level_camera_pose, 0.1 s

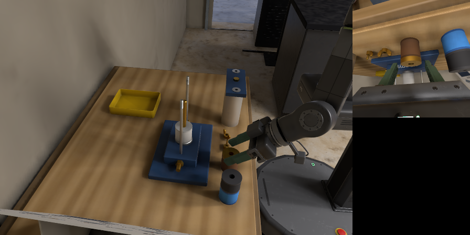R 149 532 520, -70 68 22, -30 0 -95, 64. Base. Camera 1408, 0 62 78, 100 0 0
R537633380430568522470500405064 B500500500

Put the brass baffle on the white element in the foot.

R537633380430568522470500405024
